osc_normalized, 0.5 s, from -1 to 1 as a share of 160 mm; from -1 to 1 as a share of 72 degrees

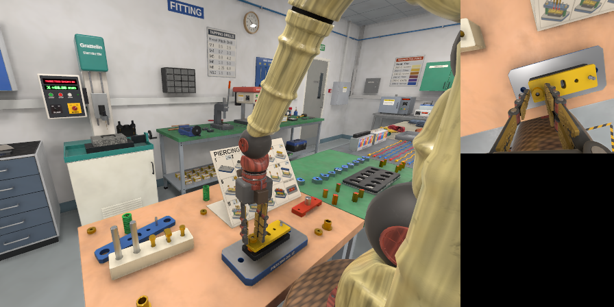R 366 29 92, -1 -2 -100, -8 -100 2, 34. Base. Camera -44 337 496, 83 -47 -29, -49 -87 1

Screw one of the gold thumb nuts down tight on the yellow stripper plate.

[0.000, 0.000, 0.000, 0.000, 0.000, 0.000, 1.00, 0.000, 0.000, 0.000]
